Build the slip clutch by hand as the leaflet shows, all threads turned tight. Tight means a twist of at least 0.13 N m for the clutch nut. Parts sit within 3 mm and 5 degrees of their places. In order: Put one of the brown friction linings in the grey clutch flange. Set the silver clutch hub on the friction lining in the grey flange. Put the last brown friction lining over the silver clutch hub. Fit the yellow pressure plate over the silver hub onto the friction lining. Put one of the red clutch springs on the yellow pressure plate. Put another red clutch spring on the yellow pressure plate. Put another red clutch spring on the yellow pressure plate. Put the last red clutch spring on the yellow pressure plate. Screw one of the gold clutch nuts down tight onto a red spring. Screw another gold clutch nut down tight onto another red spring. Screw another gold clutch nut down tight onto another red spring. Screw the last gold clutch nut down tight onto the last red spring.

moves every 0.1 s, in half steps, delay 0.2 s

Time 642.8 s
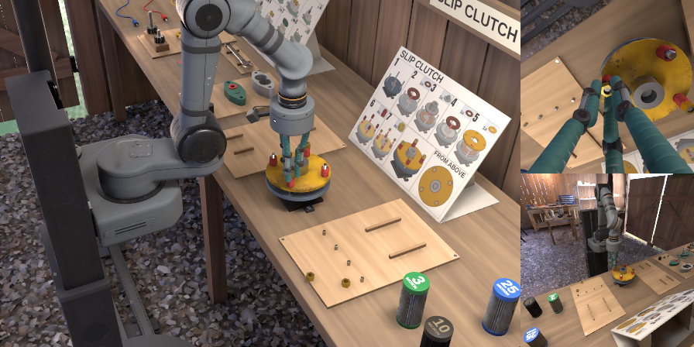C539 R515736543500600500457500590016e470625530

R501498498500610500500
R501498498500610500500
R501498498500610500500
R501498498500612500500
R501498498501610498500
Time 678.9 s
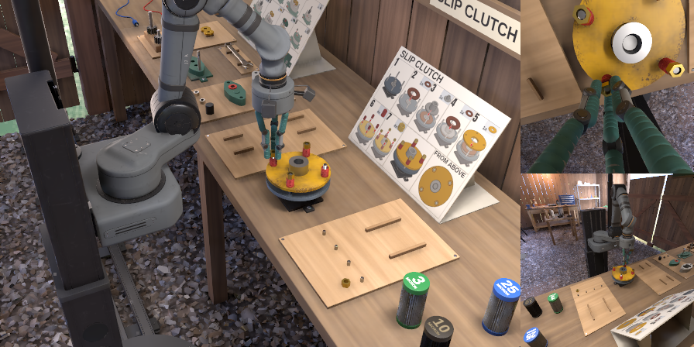C539 R505736565500600500576500436016e459626555

R501498498500446500508
R501498498498418499500
R500500500498398499500
R499500502500390500500
R499500502500390500500
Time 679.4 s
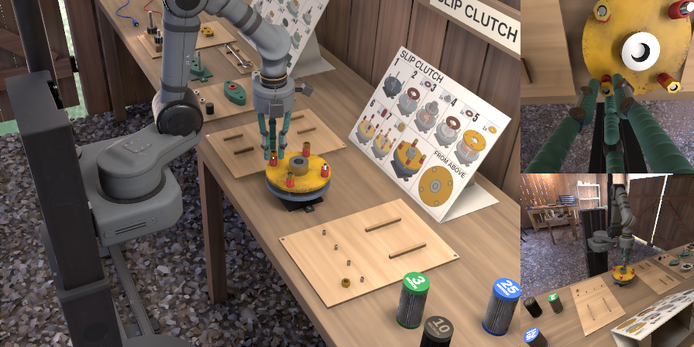C539 R505735565500600499599499487024e459626553

R500500500500388500500
R500500500500388500500
R500502500499390502500
R500500500500390500500
R500500500500390500500
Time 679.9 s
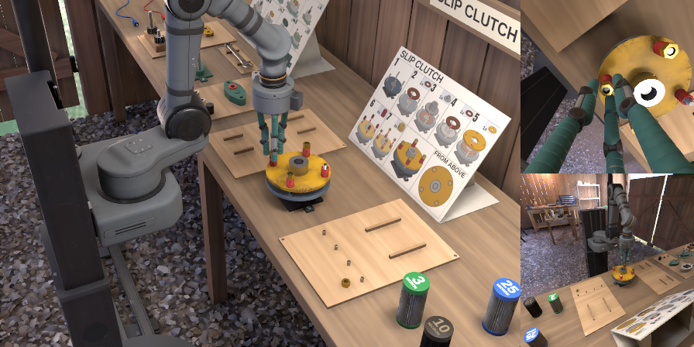C539 R505736565500600500561500579024e461625548

R498500499500390500500
R498500499500388500500
R500500500500388500500
R500500500500390500500
R499500502500390500500
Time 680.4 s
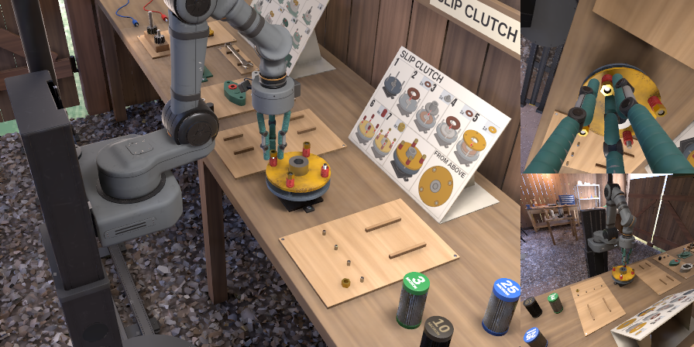C539 R505735565500600500472500596024e463625543

R499500502500388500500
R500500500498388499500
R500500500498390499500
R500500500500390500500
R500500500499390502500
